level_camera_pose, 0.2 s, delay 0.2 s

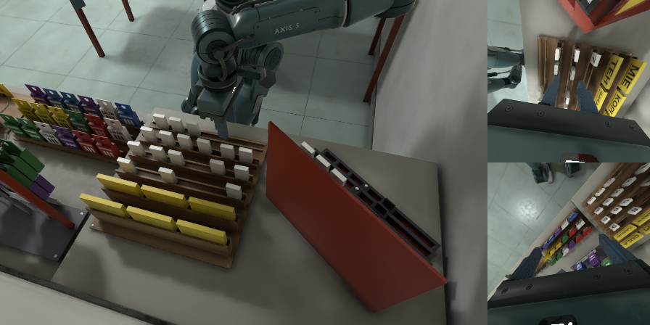R -390 320 654, 0 100 0, 65 0 -76, 110. L -57 490 416, 1 100 1, -35 1 -94, 34. Base. Camera 695, -4 84 55, 100 4 0
R403580414500600500565500424110 L486622354501600501465501406034 B500500500

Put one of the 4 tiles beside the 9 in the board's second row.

L477643352501600501470501405034
